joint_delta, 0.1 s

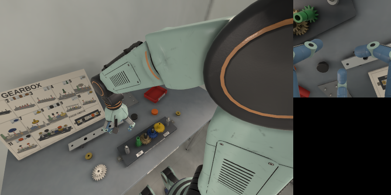R joints -14 -3 117 -3 55 -17, 347 86 106, -1 0 -100, 84 55 -1, 55, tips 0 -45 146, 27 15 134, -27 16 134. Torso joints 165. Base. Camera 46 161 569, 58 -43 -69, -60 -80 0

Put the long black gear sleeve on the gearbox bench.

R529450542506506398483t500512488i493496498m507496498
